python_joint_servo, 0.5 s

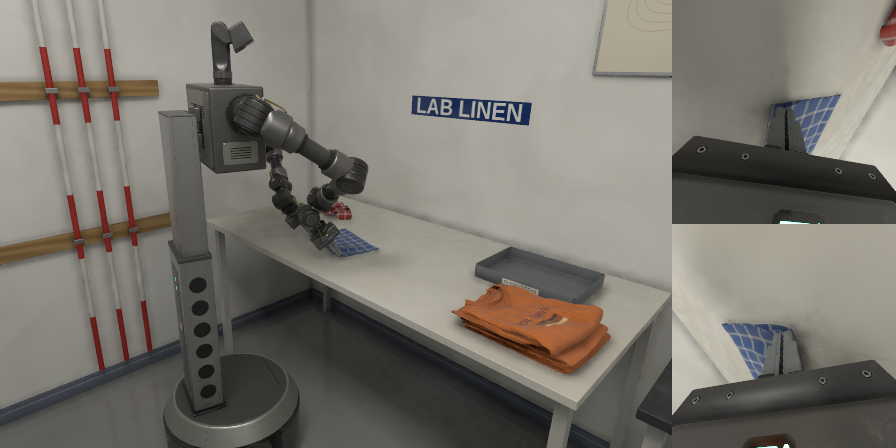R joints 60 12 -122 97 -48 -69 80, 443 -110 22, 59 -3 -81, -81 4 -59, 2. L joints 60 26 -131 103 1 -67 33, 451 163 24, 61 -5 -79, 79 -4 62, 2. Torso joints 903. Base. Camera -388 -1642 736, 45 83 -32, 88 -47 1
right.servo_j([1.044, 0.204, -2.131, 1.687, -0.834, -1.208, 1.404])
right.gripper.move(0.002)
left.servo_j([1.048, 0.448, -2.280, 1.793, 0.022, -1.168, 0.570])
left.gripper.move(0.002)
torso.move(0.903)
base.move(0.000, 0.000, 0.000)

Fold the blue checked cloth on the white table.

right.servo_j([1.042, 0.203, -2.130, 1.685, -0.834, -1.208, 1.403])
right.gripper.move(0.017)
left.servo_j([1.046, 0.447, -2.281, 1.789, 0.024, -1.166, 0.569])
left.gripper.move(0.017)
